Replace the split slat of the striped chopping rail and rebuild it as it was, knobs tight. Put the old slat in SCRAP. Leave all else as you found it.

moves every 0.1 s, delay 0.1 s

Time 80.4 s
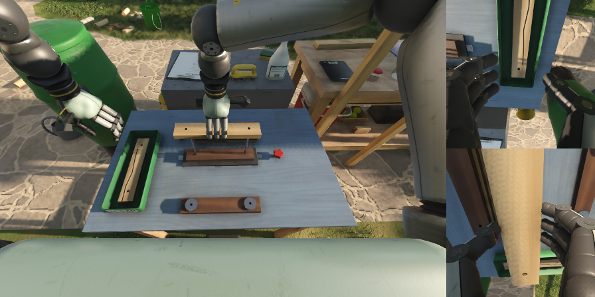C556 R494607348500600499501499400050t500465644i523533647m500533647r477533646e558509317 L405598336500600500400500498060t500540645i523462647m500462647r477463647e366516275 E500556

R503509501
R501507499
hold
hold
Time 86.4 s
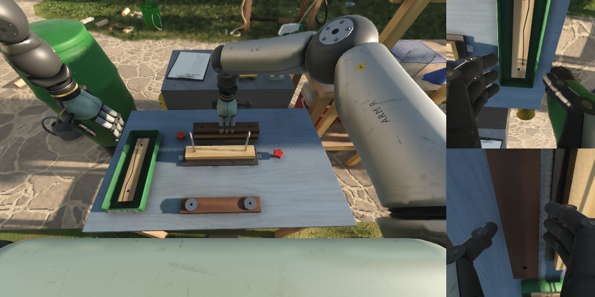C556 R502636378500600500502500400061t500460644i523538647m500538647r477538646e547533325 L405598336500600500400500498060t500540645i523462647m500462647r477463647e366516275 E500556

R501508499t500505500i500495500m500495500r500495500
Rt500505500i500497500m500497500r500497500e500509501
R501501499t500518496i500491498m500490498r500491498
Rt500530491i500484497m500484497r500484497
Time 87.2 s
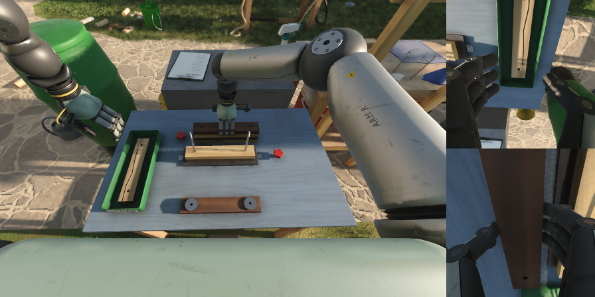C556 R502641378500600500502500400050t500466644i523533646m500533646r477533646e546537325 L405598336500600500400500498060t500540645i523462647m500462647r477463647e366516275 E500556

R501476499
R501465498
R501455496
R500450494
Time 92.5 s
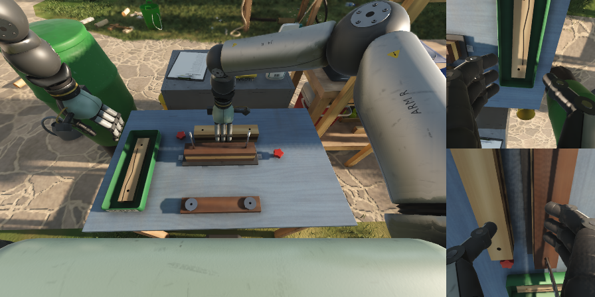C556 R499631367500600499501499400064t500458644i523540646m500540646r477540646e554528324 L405598336500600500400500498060t500540645i523462647m500462647r477463647e366516276 E500556

R508514529
R505518516
R503515506
R502509500
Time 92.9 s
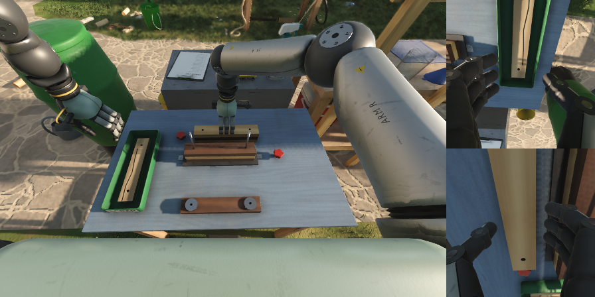C556 R502636377500600499501499400064t500458644i523540646m500540646r477540646e548534325 L405598336500600500400500498060t500540645i523462647m500462647r477463647e366516275 E500556

hold
hold
hold
R501502499
R501507499t500502500i500498500m500498500r500498500
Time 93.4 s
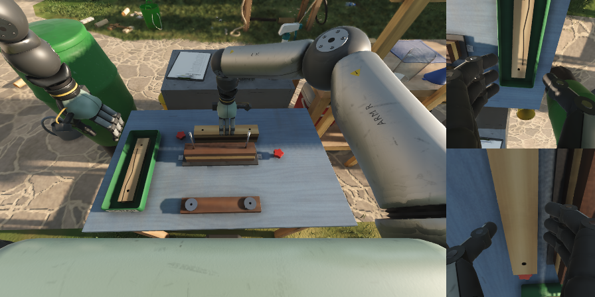C556 R502639378500600500502500400064t500458644i523540646m500540646r477540646e547536325 L405598336500600500400500498060t500540645i523462647m500462647r477463647e366516275 E500556

R501513499t500505500i500495500m500495500r500495500
R501515499t500509500r500491500
R501513498t500505500i500495500m500495500r500495500
R502509498t500505500i500495500m500495500r500495500
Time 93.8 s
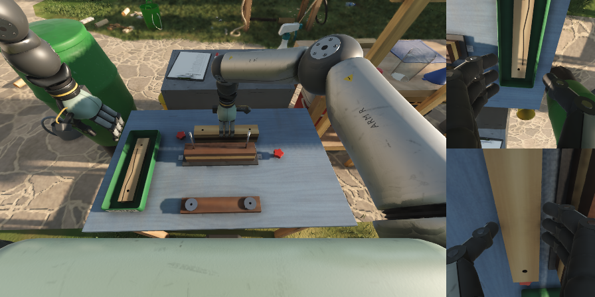C556 R502644378500600500502500400057t500462644i523536647m500536647r477535646e546540325 L405598336500600500400500498060t500540645i523462647m500462647r477463647e366516275 E500556

Rt500499500i500495500m500495500r500501500
Rt500505500i500498500m500498500r500498500
R501500499t500519497i500492499m500492499r500491499
Rt500531491i500486497m500486497r500484497
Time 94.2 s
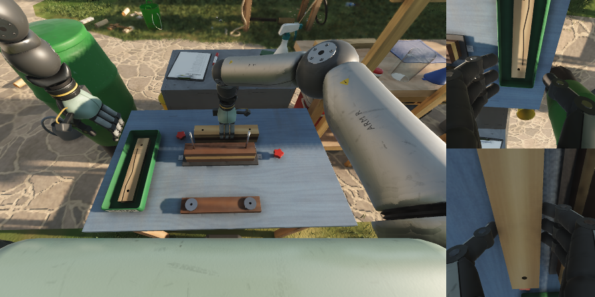C556 R502646378500600500502500400053t500462645i523533647m500533647r477534646e546541325 L405598336500600500400500498060t500540645i523462647m500462647r477463647e366516275 E500556

R501499499t500534488i500483496m500483496r500483496
R501494498t500534488i500481496m500481496r500481496
R501487498e501490500
R501474499e501480498
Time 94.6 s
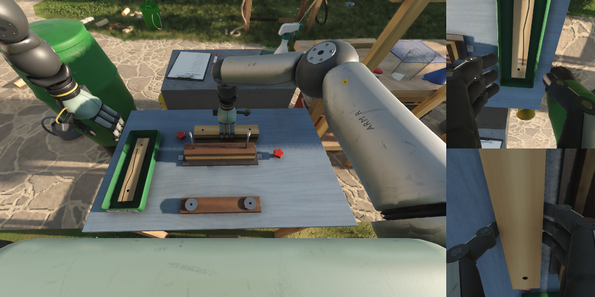C556 R502645378500600500502500400050t500466644i523533647m500533647r477533646e546541325 L405598336500600500400500498060t500540645i523462647m500462647r477463647e366516275 E500556

R501462499e502476497
R501452498
R500446496
R499447489
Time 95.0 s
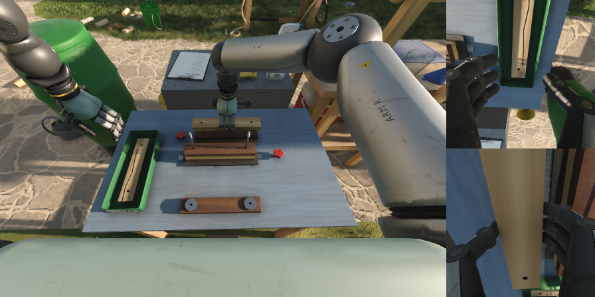C556 R502631378500600500501500400050t500466644i523533647m500533647r477533647e549530324 L405598336500600500400500498060t500540645i523462647m500462647r477463647e366516275 E500556

R497450481
R494461468
R491473458
R491485454
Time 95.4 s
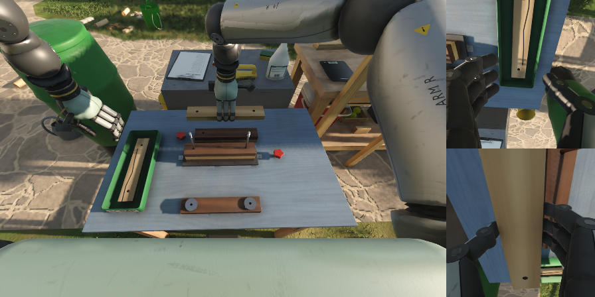C556 R500610370500600500501500400050t500466644i523533647m500533647r477533647e554516320 L405598336500600500400500498060t500540645i523462647m500462647r477463647e366516275 E500556

R491494457
R493501467e504497498
R496505480
R499508490
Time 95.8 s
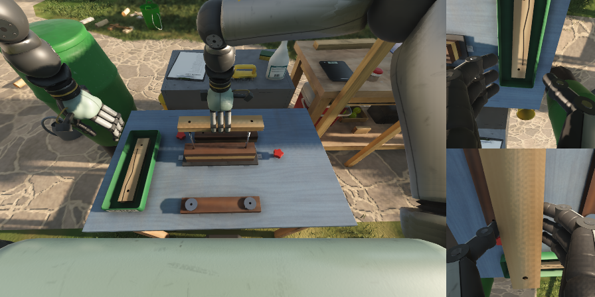C556 R496606353500600501502501400050t500466644i523533647m500533647r477533647e559512319 L405598336500600500400500498060t500540645i523462647m500462647r477463647e366516276 E500556

R500510496
R501507499
hold
hold
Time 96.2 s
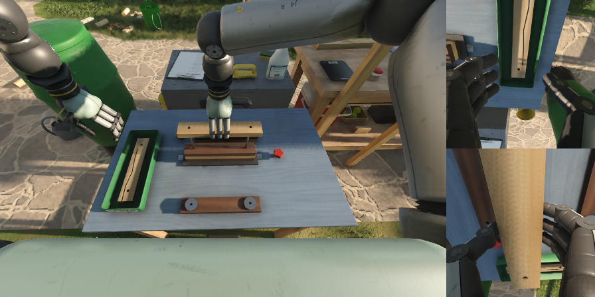C556 R495610351500600500501500400050t500466644i523533647m500533647r477533647e559514320 L405598336500600500400500498060t500540645i523462647m500462647r477463647e366516275 E500556

hold
hold
R501501499
R501503499
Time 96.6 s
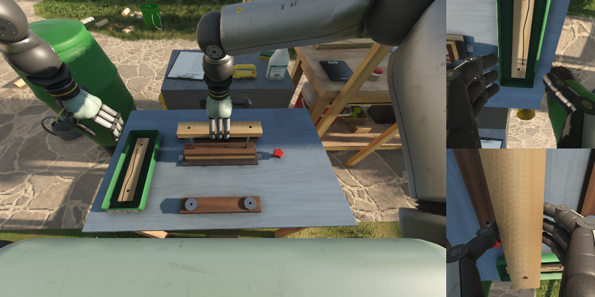C556 R495610351500600500501500400050t500466644i523533647m500533647r477533647e559514320 L405598336500600500400500498060t500540645i523462647m500462647r477463647e366516275 E500556

R501504499
R501503499
R501502499
hold
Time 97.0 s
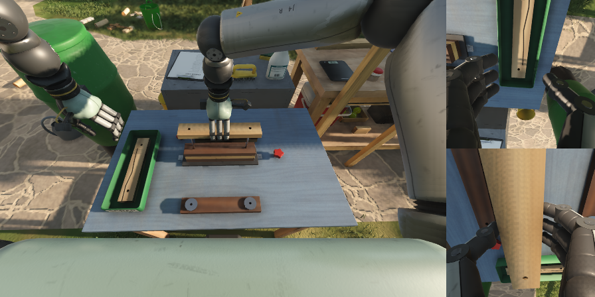C556 R495612351500600500501500400050t500466644i523533647m500533647r477533647e559515320 L405598336500600500400500498060t500540645i523462647m500462647r477463647e366516275 E500556

hold
hold
R501504499
R501510499
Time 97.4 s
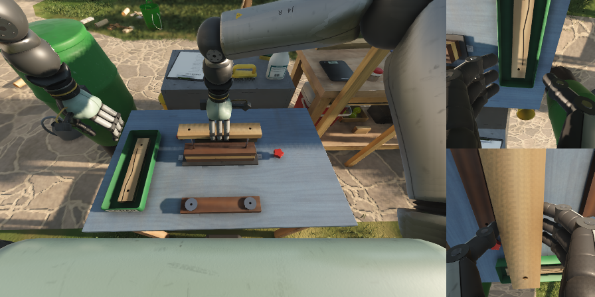C556 R495613351500600500501500400050t500466644i523533647m500533647r477533647e559515320 L405598336500600500400500498060t500540645i523462647m500462647r477463647e366516275 E500556

R501518499
R501525499
R501532499
R501537499
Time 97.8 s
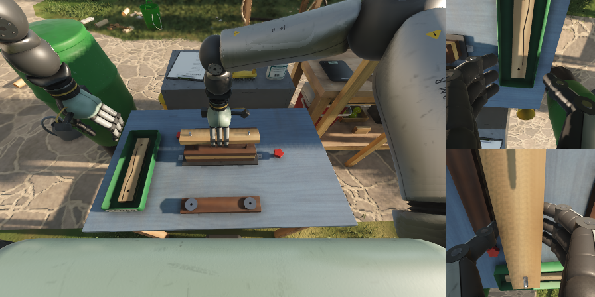C556 R495623351500600500501500400050t500466644i523533647m500533647r477533647e558520322 L405598336500600500400500498060t500540645i523462647m500462647r477463647e366516275 E500556

R501533499
R502525499t500525493i500486497m500486497r500486497
R501515499t500509498i500495499m500495499r500495499
R501509498t500499500i500501500m500501500r500501500
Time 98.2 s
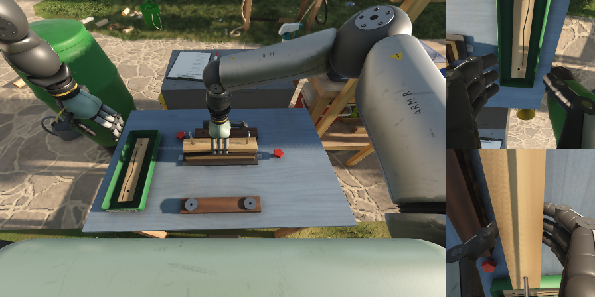C556 R495636351500600500502500400050t500465644i523533647m500533647r477533647e557529324 L405598336500600500400500498060t500540645i523462647m500462647r477463647e366516275 E500556

R501503498
R501500499i500501500m500501500r500501500
Rt500500499i500501500m500501500r500501500
Rt500498500i500503500m500503500r500503500
Rt500495500i500506500m500506500r500506500
Rt500494500i500505500m500505500r500504500
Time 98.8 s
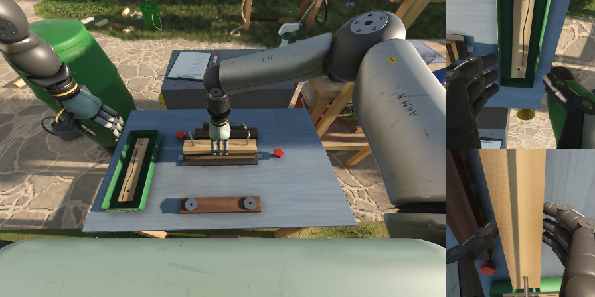C556 R495638351500600500501500400055t500463644i523536647m500536647r477536647e556531325 L405598336500600500400500498060t500540645i523462647m500462647r477463647e366516275 E500556

Rt500497500i500503500m500503500
R501498499
R501494499
R501488500e499490498
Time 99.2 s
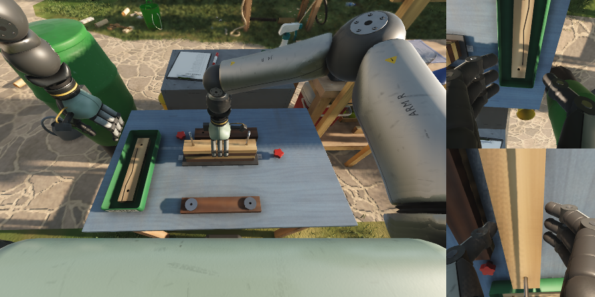C556 R495638351500600500502500400064t500459644i523540647m500540647r477540647e556531325 L405598336500600500400500498060t500540645i523462647m500462647r477463647e366516275 E500556

R502480502
R504476508
R507481520
R509488531
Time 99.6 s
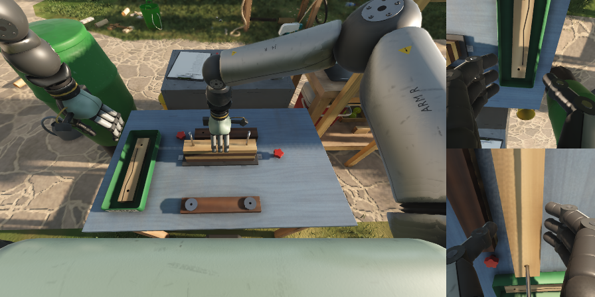C556 R496630353500600500502500400064t500459644i523540647m500540647r477540647e557526324 L405598336500600500400500498060t500540645i523462647m500462647r477463647e366516275 E500556

R511497538
R511506541
R510516538
R508524528
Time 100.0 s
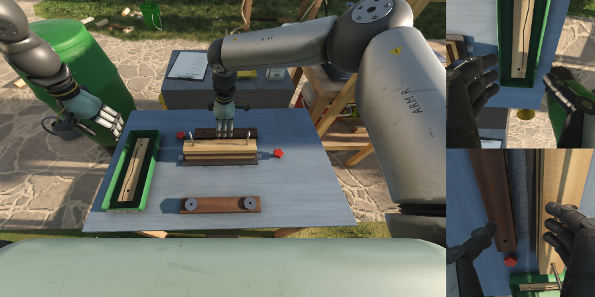C556 R500629369500600499501499400064t500459644i523540647m500540647r477540647e553527324 L405598336500600500400500498060t500540645i523462647m500462647r477463647e366516275 E500556

R506528516
R504527508
R502519502
R501511499
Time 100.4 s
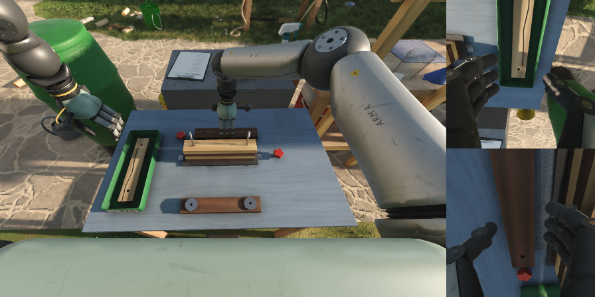C556 R502641378500600499502499400064t500459644i523540647m500540647r477540647e547537325 L405598336500600500400500498060t500540645i523462647m500462647r477463647e366516275 E500556

R501505498
hold
hold
R501502499
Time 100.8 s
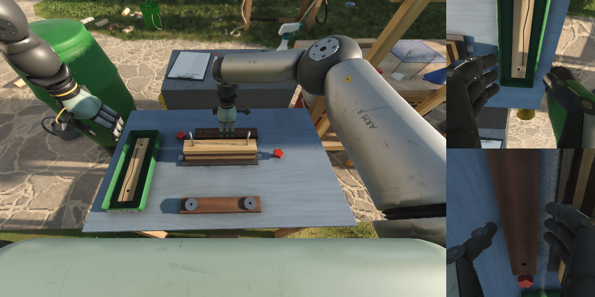C556 R502644378500600500502500400064t500459644i523540647m500540647r477540647e546539325 L405598336500600500400500498060t500540645i523462647m500462647r477463647e366516275 E500556

R501506500t500502501i500498500m500498500r500498500
R502512500t500505501i500495500m500495500r500495500
R502515499i500491500m500491500
R501513499t500505500i500495500m500495500r500495500
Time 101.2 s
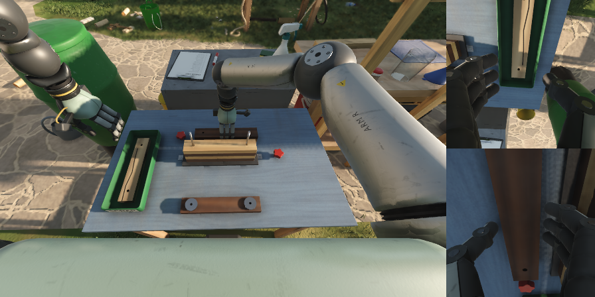C556 R503648379500600500501500400059t500461645i523537647m500537647r477537647e546542325 L405598336500600500400500498060t500540645i523462647m500462647r477463647e366516275 E500556

R501508499501500501500t500505500i500495500m500495500r500495500
R501504499t500501500i500500499m500500499r500495500
Rt500506499i500497500m500497500r500498500
Rt500519495i500491498m500491498r500492498
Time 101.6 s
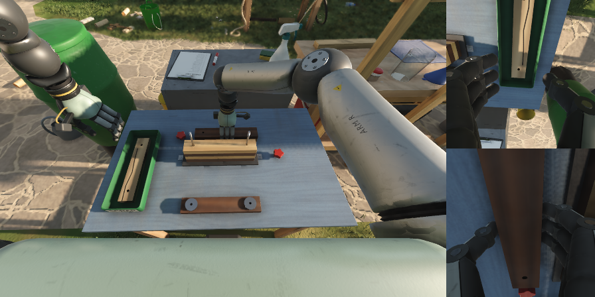C556 R502651379500600500502500400054t500463645i523534646m500534646r477533647e546545325 L405598336500600500400500498060t500540645i523462647m500462647r477463647e366516275 E500556

Rt500531490i500484497m500484497r500485497
R501499498t500534488i500482496m500482496r500483496
R501494497t500534488i500481496m500482496r500482496
R501487498
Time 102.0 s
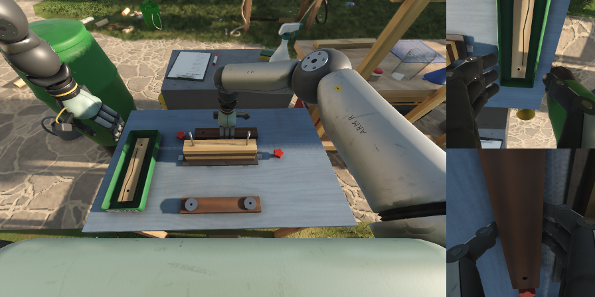C556 R502652379500600500502500400050t500465644i523533646m500533646r477533646e546545325 L405598336500600500400500498060t500540645i523462647m500462647r477463647e366516275 E500556

R501476499
R501466499
R502455499
R502450498
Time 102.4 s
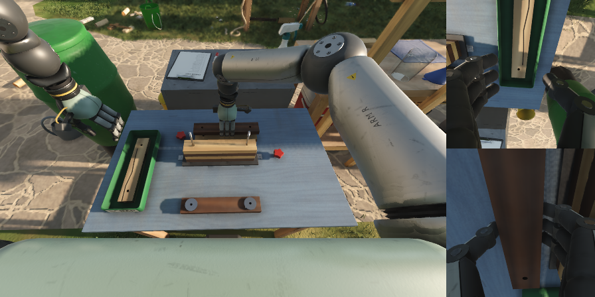C556 R503640379500600501501501400050t500465644i523533646m500533646r477533646e548538325 L405598336500600500400500498060t500540645i523462647m500462647r477463647e366516275 E500556

R501447496
R500449493
R497451485
R495457475
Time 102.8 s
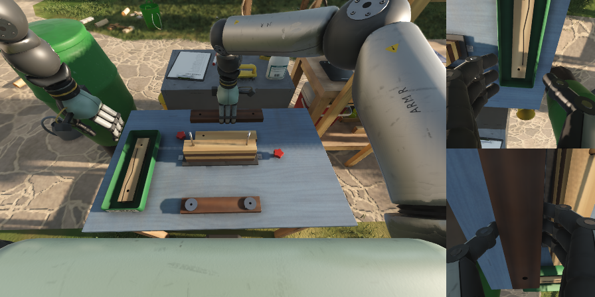C556 R502618377500600501501501400050t500465644i523533646m500533646r477533646e551525323 L405598336500600500400500498060t500540645i523462647m500462647r477463647e366516275 E500556

R493469463
R490480456e512483494
R490490457e507483493
R492497462e503487495
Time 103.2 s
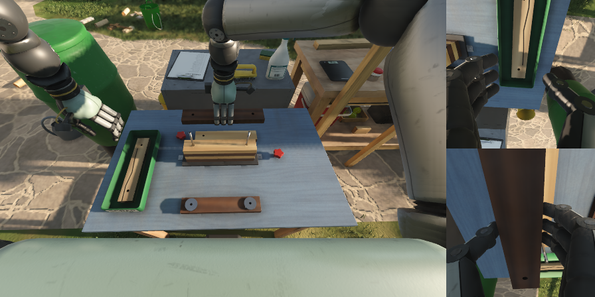C556 R498606361500600501502501400050t500465644i523533646m500533646r477533646e557514320 L405598336500600500400500498060t500540645i523462647m500462647r477463647e366516275 E500556

R494502472e501495498
R497505483
R499509492
R501509497
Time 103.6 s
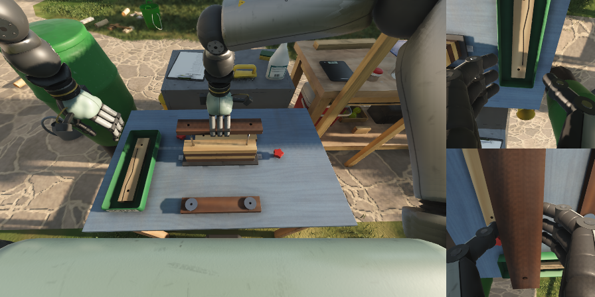C556 R496607351500600501501501400050t500465644i523533646m500533646r477533646e560511319 L405598336500600500400500498060t500540645i523462647m500462647r477463647e366516276 E500556

R501505499
hold
hold
hold
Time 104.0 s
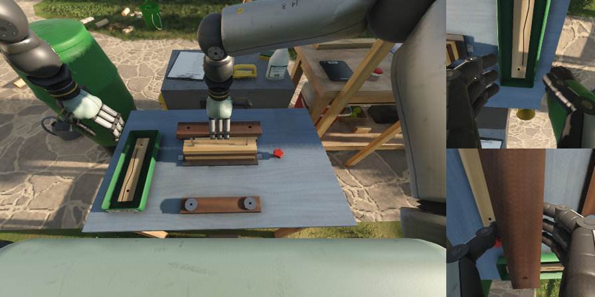C556 R495611351500600500501500400050t500465644i523533646m500533646r477533646e559513319 L405598336500600500400500498060t500540645i523462647m500462647r477463647e366516275 E500556

R502501499
R502503499
R501504499
R501504499
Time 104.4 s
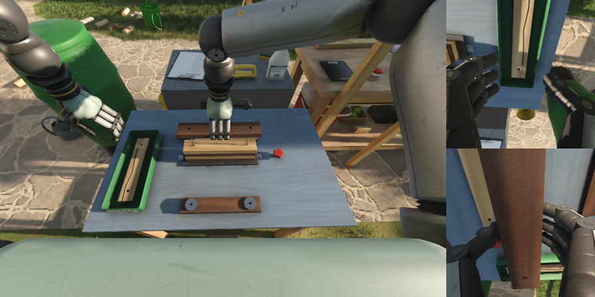C556 R495612351500600500501500400050t500465644i523533646m500533646r477533646e559513319 L405598336500600500400500498060t500540645i523462647m500462647r477463647e366516275 E500556

hold
hold
hold
R501502498
R501508498
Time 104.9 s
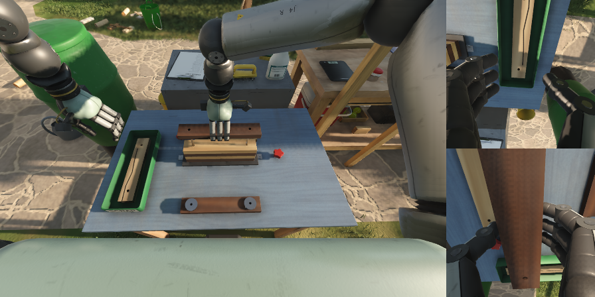C556 R495613351500600500501500400050t500465644i523533646m500533646r477533646e559514320 L405598336500600500400500498060t500540645i523462647m500462647r477463647e366516275 E500556

R501515499
R501520499
R501525499
R501528499
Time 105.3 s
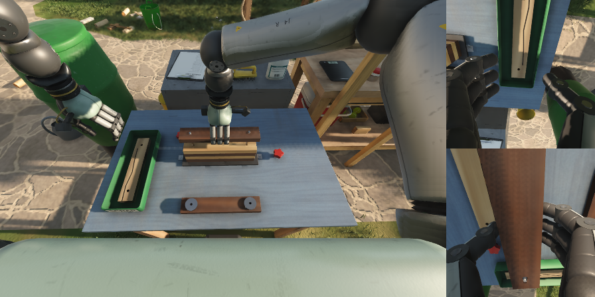C556 R495619351500600500501500400050t500465644i523533646m500533646r477533646e559518321 L405598336500600500400500498060t500540645i523462647m500462647r477463647e366516275 E500556

R501524499
R501519499t500525493i500486497m500486497r500486497
R501512499t500509498i500495499m500495499r500495499
R501506498500500500500t500499500i500501500m500501500r500501500
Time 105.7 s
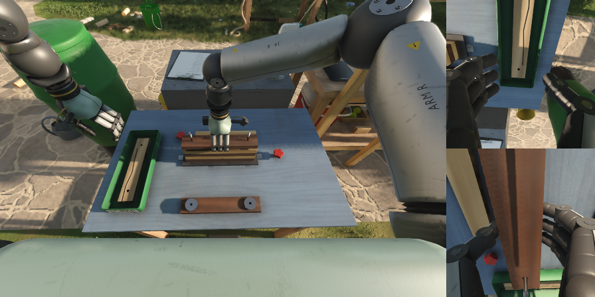C556 R495631351500600500502500400050t500465644i523533646m500533646r477533646e557525323 L405598336500600500400500498060t500540645i523462647m500462647r477463647e366516275 E500556

R501502498
R501500499i500501500m500501500r500501500
Rt500500499i500501500m500501500r500501500
Rt500498500i500503500m500503500r500503500
Rt500495500i500506500m500506500r500506500
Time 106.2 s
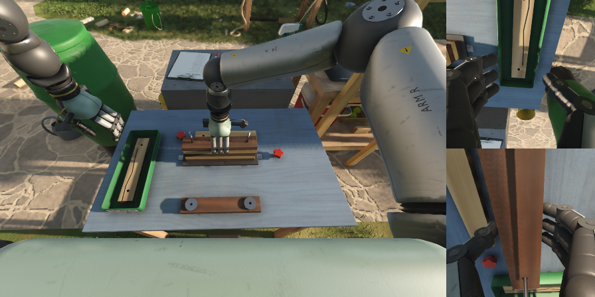C556 R495633351500600500502500400055t500462644i523535646m500535646r477535646e557527324 L405598336500600500400500498060t500540645i523462647m500462647r477463647e366516275 E500556

Ri500505500m500505500r500505500
hold
R501495499r500501500
R501491499
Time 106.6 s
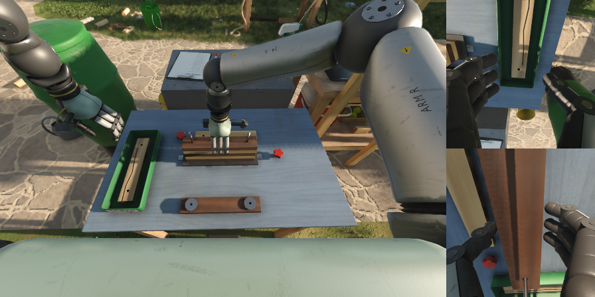C556 R495633351500600500502500400064t500458644i523540646m500540646r477540646e557527324 L405598336500600500400500498060t500540645i523462647m500462647r477463647e366516275 E500556

R502483501
R503475503
R505474513e498483495
R506479523e493490497
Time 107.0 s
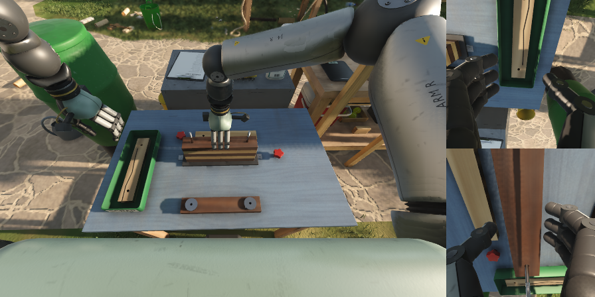C556 R496625352500600500502500400064t500458644i523540646m500540646r477540646e558523323 L405598336500600500400500498060t500540645i523462647m500462647r477463647e366516275 E500556

R509490534e489500500
R512502542
R511514541
R510526535
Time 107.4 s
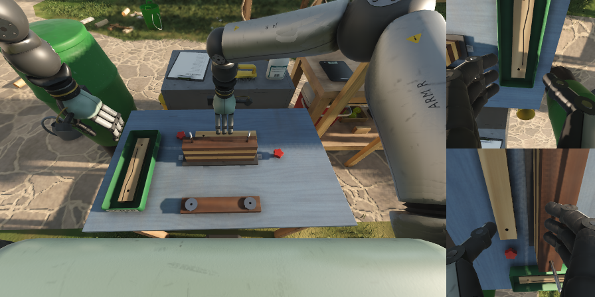C556 R499622366500600500501500400064t500458644i523540646m500540646r477540646e555521322 L405598336500600500400500498060t500540645i523462647m500462647r477463647e366516276 E500556

R507536524
R504542513
R503541504
R501535500
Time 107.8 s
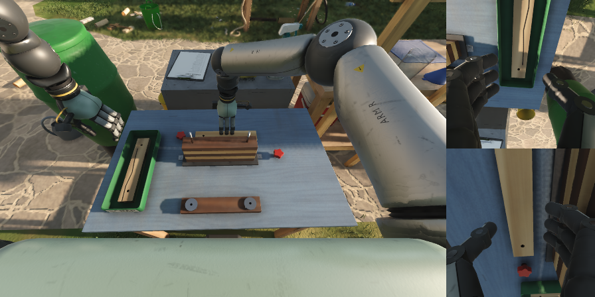C556 R502639378500600499502499400064t500458644i523540646m500540646r477540646e548534324 L405598336500600500400500498060t500540645i523462647m500462647r477463647e366516275 E500556

R501526499
R501516498e497518501
R501507498
hold
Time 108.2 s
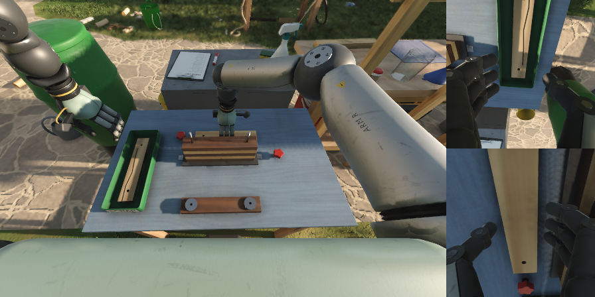C556 R502649378500600500501500400064t500458644i523540646m500540646r477540646e546542325 L405598336500600500400500498060t500540645i523462647m500462647r477463647e366516275 E500556

R501499499
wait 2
R501502499
R501505499t500501500i500499500m500499500r500499500
R501510499t500505500i500496500m500496500r500496500
